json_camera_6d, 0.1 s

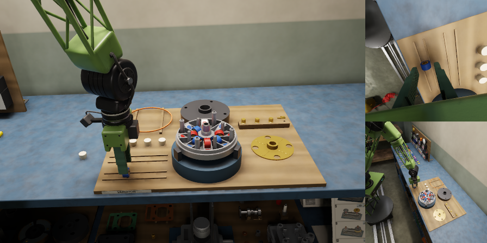R -143 114 790, 4 86 51, 2 -51 86, 37. Base. Camera 538, -4 -86 -51
{"arm": {"position": [-0.143, 0.114, 0.790], "rotation": [-0.999, 0.027, 0.042, 0.022, -0.512, 0.859], "gripper": 0.037}, "base": [0.000, 0.000, 0.000]}

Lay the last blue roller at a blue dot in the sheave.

{"arm": {"position": [-0.142, 0.128, 0.796], "rotation": [-0.999, 0.035, 0.027, 0.005, -0.511, 0.860], "gripper": 0.037}, "base": [0.000, 0.000, 0.000]}
